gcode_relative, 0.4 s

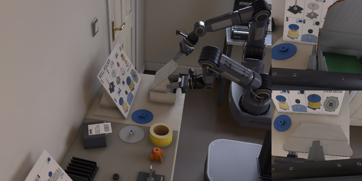R 517 5 242, 52 9 -85, 18 -98 0, 0. L 533 106 118, 96 4 -27, 5 -100 3, 2. Base. Camera 385 1613 1141, 18 -80 -57, -98 -22 0

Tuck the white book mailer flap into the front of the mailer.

T1 G91 G1 X-21.9 Y0.2 Z-29.2 A0.6 B-3.7 C-0.1 S0.0
T2 G91 G1 X-0.3 Y0.1 Z0.2 A0.0 B0.0 C0.0 S0.0
